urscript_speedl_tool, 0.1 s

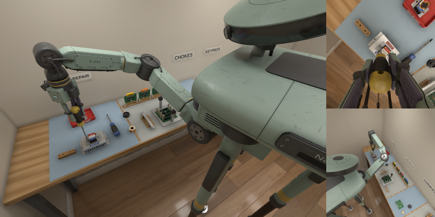R -350 426 462, 0 100 1, 21 -1 98, 31. Base. Camera 637, 2 64 77, 100 -3 0

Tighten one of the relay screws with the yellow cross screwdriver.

speedl(in_tool([-0.003, 0.005, 0.001, 0.04, 0.00, -2.15]), a=5)
rq_move(255)
set_base([0.000, 0.000, 0.00])
